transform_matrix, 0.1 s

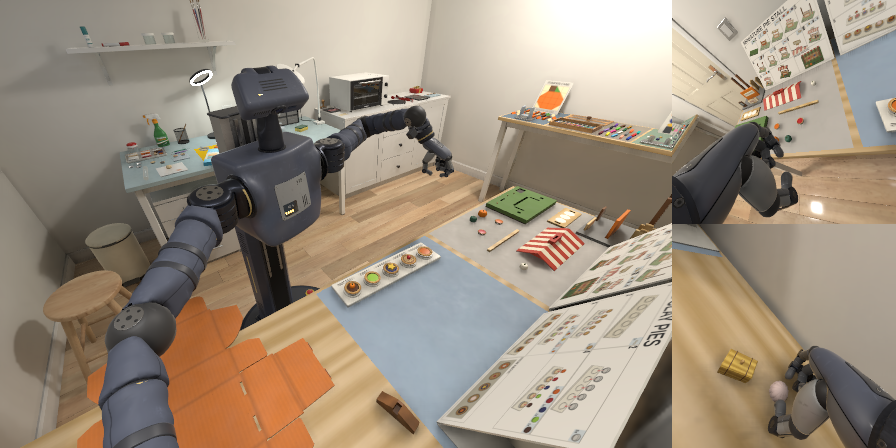R 669 -567 9, 0 1 -100, 100 5 0, 20, tips 17 22 107, 17 70 108, 6 44 74, -10 40 66, -21 40 60. L 380 449 172, 0 0 -100, -98 -20 0, 12, tips 17 -27 107, 17 -66 108, 6 -43 74, -10 -40 66, -22 -39 60. Base. Camera 695 -490 621, -53 63 -57, 78 63 -3
right matrix: -0.053 0.999 0.002 0.669 0.999 0.053 0.005 -0.567 0.005 0.002 -1.000 0.009; gripper: 0.020; thumb: 0.017 0.022 0.107; index: 0.017 0.070 0.108; middle: 0.006 0.044 0.074; ring: -0.010 0.040 0.066; little: -0.021 0.040 0.060
left matrix: 0.204 -0.979 0.002 0.380 -0.979 -0.204 -0.003 0.449 0.004 -0.001 -1.000 0.172; gripper: 0.012; thumb: 0.017 -0.027 0.107; index: 0.017 -0.066 0.108; middle: 0.006 -0.043 0.074; ring: -0.010 -0.040 0.066; little: -0.022 -0.039 0.060
base: 0.000 0.000 0.000

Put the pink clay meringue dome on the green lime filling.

right matrix: -0.053 0.999 0.002 0.669 0.999 0.053 0.005 -0.567 0.005 0.002 -1.000 0.001; gripper: 0.015; thumb: 0.017 0.025 0.107; index: 0.017 0.065 0.108; middle: 0.006 0.044 0.075; ring: -0.010 0.041 0.066; little: -0.022 0.039 0.060
left matrix: 0.204 -0.979 0.002 0.381 -0.979 -0.204 -0.003 0.449 0.003 -0.001 -1.000 0.172; thumb: 0.017 -0.028 0.107; little: -0.021 -0.039 0.059
